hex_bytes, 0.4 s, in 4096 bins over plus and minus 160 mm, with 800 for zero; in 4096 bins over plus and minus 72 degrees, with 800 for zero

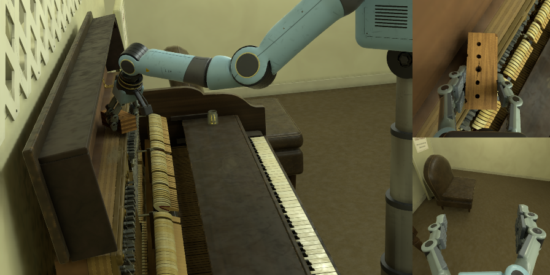R 602 485 2369, -9 29 95, 98 -15 14, 104. L -279 566 1751, -31 84 45, 82 -1 58, 46. Camera 815, -3 34 94, 100 7 0

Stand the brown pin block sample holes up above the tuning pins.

8007FF8008008008000018057A8858800800800A6A
